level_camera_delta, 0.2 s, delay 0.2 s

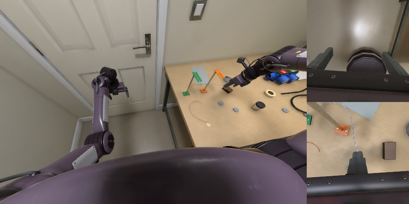R 473 496 453, -18 94 29, 85 0 53, 0. L -243 589 430, 0 100 0, 99 0 16, 110. Base. Camera 610, 0 84 55, 100 0 0

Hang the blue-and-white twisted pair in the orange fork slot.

R495416464499527500500 L500500500500500500500 B500500500
